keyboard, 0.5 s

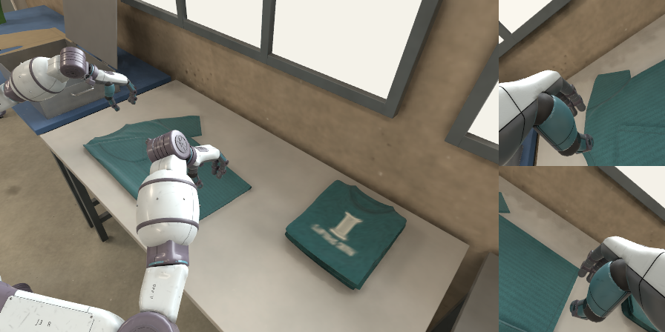R -117 749 754, 6 100 6, 69 -8 72, 49, tips 21 23 153, 30 93 155, 6 93 155. L -505 736 1173, 6 100 5, -69 8 -72, 49, tips 21 -23 153, 30 -93 155, 6 -93 155. Base. Camera 1709, 2 68 74, 100 -3 0

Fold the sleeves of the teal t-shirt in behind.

R> d54 r5 w49 k2 j2 L> d75 r9 w43 k2 j2
